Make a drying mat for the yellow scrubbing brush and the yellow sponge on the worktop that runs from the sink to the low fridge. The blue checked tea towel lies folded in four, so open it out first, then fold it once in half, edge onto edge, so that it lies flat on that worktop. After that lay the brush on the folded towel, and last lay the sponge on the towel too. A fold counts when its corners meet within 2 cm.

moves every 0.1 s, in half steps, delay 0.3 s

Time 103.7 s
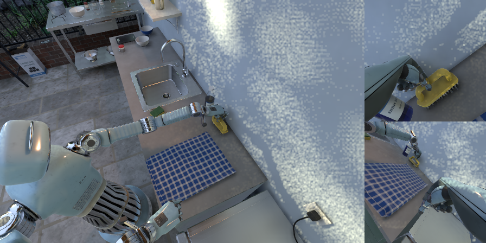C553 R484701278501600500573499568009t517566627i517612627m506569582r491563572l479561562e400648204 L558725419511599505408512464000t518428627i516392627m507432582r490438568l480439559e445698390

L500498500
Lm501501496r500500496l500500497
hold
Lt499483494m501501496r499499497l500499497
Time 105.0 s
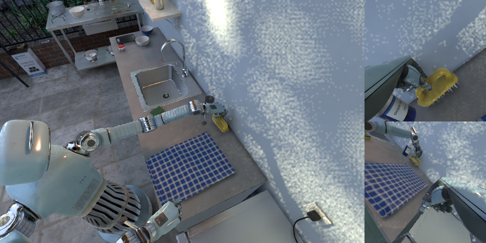C553 R484701278501600500573499568009t517566627i517612627m506569582r491563572l479561562e400648204 L557715417512599505408513464000t518428628i516393627m506436581r491437558l479437551e444696392

L455496408499508502500
Rt500499500 L455502408497508501500
L455502408497508501500
L454504405499508502500
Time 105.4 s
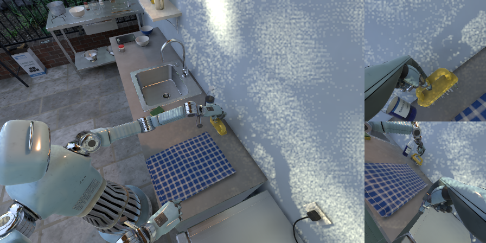C553 R484701278501600500573500568009t517566627i517612627m506569582r491563572l479561562e400648204 L548709401512599505406513467000t518428628i516393627m506436581r490435558l478437551e440704393

L454502405499508502500
L456502406499508502500
L456506409499508502500
L456516413499508502500
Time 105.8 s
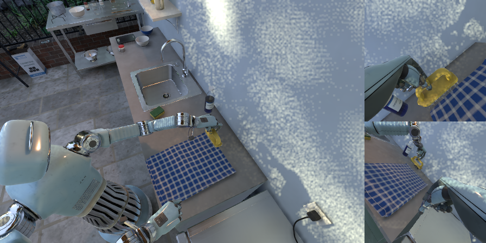C553 R484701278501600500573500568009t517565627i517612627m506569582r491563572l479561562e400648204 L539710381513599504405513472000t518428628i516393627m506436581r490435558l478437551e437711391

L462530424499506502500
L474544445
L487554471
L493546489499502502500
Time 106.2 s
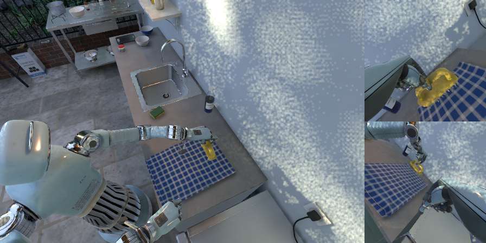C553 R484701278501600500573500568009t517565627i517612627m506569582r491563572l479561562e400648204 L530712364513599504404513477000t518428628i516393627m506436581r490435558l478437551e436715388

L496530495
L498514496
hold
hold
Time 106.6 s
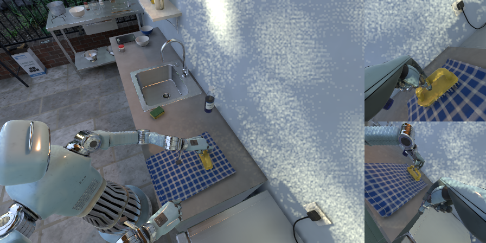C553 R484701278501600500573499568009t517565627i517612627m506569582r491563572l479561562e400648204 L527722357512599503403513478000t518428628i516393627m506436581r490435558l478437551e432722385

L499498502t498483493
Lt498487495i503517496m501501497
Lt499495499i501506499m500500499
L498500499t500501500i500499500m500499500l500500501
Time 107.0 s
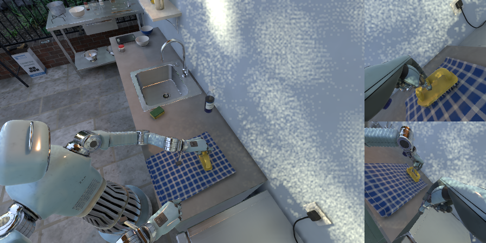C553 R484701278501600500573499568009t517565627i517612627m506569582r491563572l479561562e400648204 L527724356512599503403512479000t518428628i516393627m506436581r490435558l478437551e431722385

Lt500504500i500497500l500500501
Rm499500500 Lt500504501i500495500l501500500
Lt499515499i500484500m501497500r500503504l501502504
L500498500t498522499i500471499r500501504l501500504
